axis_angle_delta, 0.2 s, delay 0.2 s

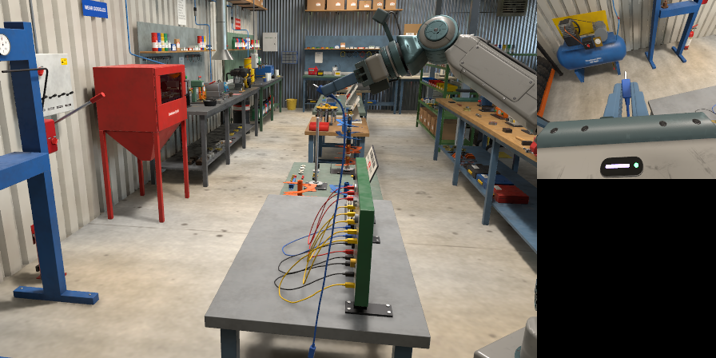R 453 -336 690, 59 -69 -42, -75 -66 0, 12. Base. Camera 1038 425 773, -48 -83 -28, -86 50 0

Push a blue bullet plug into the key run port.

position: 1.5 0.1 0.2; rotation: -0.66 -0.70 0.27 0.1; gripper: 0.0
